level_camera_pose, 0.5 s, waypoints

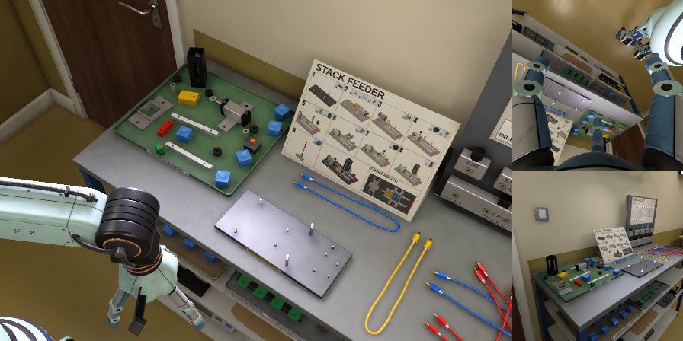R -171 835 355, 1 100 1, -85 0 53, 142, tips 0 -82 147, 71 41 147, -71 41 147. Base. Camera 2104, 0 80 60, 100 1 0
R457709339501600501415500553142t500500500i500500500m500500500 B500500500

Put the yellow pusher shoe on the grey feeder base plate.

R458709340500600500415500553142 B614460484
